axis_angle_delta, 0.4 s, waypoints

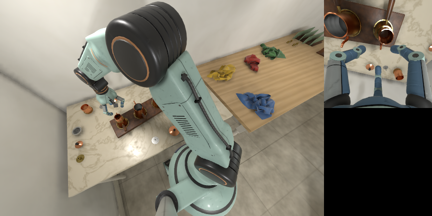R 444 293 163, -1 0 -100, 17 99 0, 66, tips 0 -41 147, 35 21 147, -35 21 146. Base. Camera 30 181 701, 47 -22 -86, -42 -91 0

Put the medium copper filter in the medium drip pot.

position: 14.9 -2.0 -3.6; rotation: -0.58 -0.81 0.08 0.1; gripper: 6.5; thumb: 0.0 -0.1 -0.1; index: 0.0 0.0 0.0; middle: 0.0 0.0 0.0
base: 0.0 0.0 0.0
